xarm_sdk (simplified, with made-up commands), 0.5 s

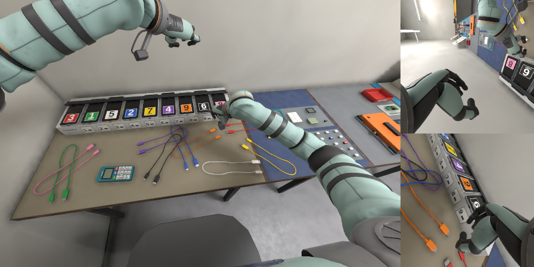R 554 -160 837, 5 -9 -99, 90 43 1, 12, tips 14 22 91, 15 57 92, 5 36 62. L 621 -35 1130, 69 -7 -72, 2 100 -7, 13, tips 14 -22 90, 14 -57 91, 5 -36 63. Base. Head -9 46. Camera 154 -12 1329, 57 -10 -82, -15 -99 2
right.set_servo_cartesian([553.7, -160.4, 837.3, 179.7, 5.8, 115.6])
right.set_gripper_position(130)
right.move_thumb(14.1, 21.6, 90.7)
right.move_index(14.5, 56.8, 91.5)
right.move_middle(5.3, 36.2, 61.9)
left.set_servo_cartesian([621.4, -35.3, 1129.6, -174.1, 43.9, -176.9])
left.set_gripper_position(132)
left.move_thumb(13.9, -21.5, 90.2)
left.move_index(14.4, -57.0, 91.4)
left.move_middle(5.4, -36.3, 62.7)
base.move(0.0, 0.0, 0.0)
head.move(-8.5, 45.7)

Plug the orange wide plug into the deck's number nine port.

right.set_servo_cartesian([553.7, -159.3, 804.1, 179.8, 5.7, 115.7])
right.set_gripper_position(134)
right.move_thumb(14.3, 21.0, 91.1)
right.move_index(14.7, 57.4, 91.4)
right.move_middle(5.3, 36.2, 62.0)
left.set_servo_cartesian([621.3, -35.7, 1129.7, -174.2, 43.9, -176.9])
left.set_gripper_position(129)
left.move_thumb(13.7, -21.2, 90.0)
left.move_index(13.7, -56.8, 91.4)
left.move_middle(5.4, -36.3, 62.8)
base.move(0.1, -0.1, 0.0)
